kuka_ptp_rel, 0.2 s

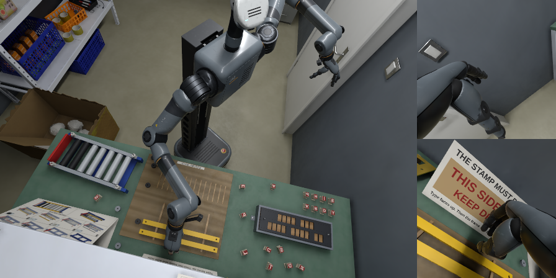R joints -17 42 21 100 17 -70 50, 400 -656 140, 1 -1 -100, 51 -86 2, 21, tips 17 28 124, 25 66 125, 6 66 125, -13 40 67. L joints 89 138 -98 128 -101 51 -140, 398 442 324, 0 0 -100, -90 -43 0, 96, tips 17 13 122, 29 -106 123, 6 -107 125, -18 -107 121. Torso joints 798. Base. Camera 425 -621 1178, -23 37 -90, 73 68 9

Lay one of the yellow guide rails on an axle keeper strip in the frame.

R: PTP_REL {A1 -0.08, A2 -0.18, A3 -0.10, A4 -0.14, A5 -0.15, A6 0.31, A7 0.03}
R: GRIP(21.3)
R: SET_thumb({thumb_x -0.1, thumb_y -1.5, thumb_z 0.0})
R: SET_index({index_x 0.1, index_y 1.0, index_z 0.0})
R: SET_middle({middle_x 0.0, middle_y 1.0, middle_z 0.0})
L: PTP_REL {A1 -0.02, A2 0.18, A3 0.05, A4 0.19, A5 -0.02, A6 0.01, A7 0.02}
